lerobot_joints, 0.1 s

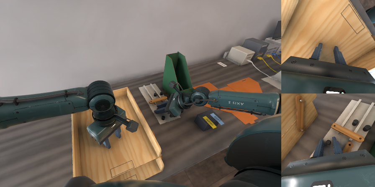R joints 27 76 -53 112 -99 26 -17, 457 -280 21, 54 49 -69, 67 -74 0, 28. L joints 85 10 -95 103 83 -85 122, 358 -37 72, 0 0 -100, -48 88 0, 39. Torso joints 343. Base. Head -23 42. Camera 105 -33 498, 68 -30 -67, -40 -92 0
{"right_j1.pos": 27.3, "right_j2.pos": 76.1, "right_j3.pos": -53.4, "right_j4.pos": 111.7, "right_j5.pos": -99.1, "right_j6.pos": 26.2, "right_j7.pos": -16.7, "right_grip.pos": 25, "left_j1.pos": 84.5, "left_j2.pos": 9.9, "left_j3.pos": -95.2, "left_j4.pos": 102.9, "left_j5.pos": 83.5, "left_j6.pos": -85.2, "left_j7.pos": 122.2, "left_grip.pos": 35, "t1.pos": 343.0, "forward.pos": 0.0, "left.pos": 0.0, "turn_left.pos": 0.0, "pan.pos": -23.4, "tilt.pos": 41.9}

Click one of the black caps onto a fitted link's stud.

{"right_j1.pos": 27.3, "right_j2.pos": 76.1, "right_j3.pos": -53.4, "right_j4.pos": 111.7, "right_j5.pos": -99.0, "right_j6.pos": 26.2, "right_j7.pos": -16.8, "right_grip.pos": 1, "left_j1.pos": 84.2, "left_j2.pos": 9.9, "left_j3.pos": -95.5, "left_j4.pos": 102.5, "left_j5.pos": 83.4, "left_j6.pos": -85.1, "left_j7.pos": 122.0, "left_grip.pos": 36, "t1.pos": 342.7, "forward.pos": -0.2, "left.pos": 0.0, "turn_left.pos": 0.0, "pan.pos": -23.4, "tilt.pos": 41.9}
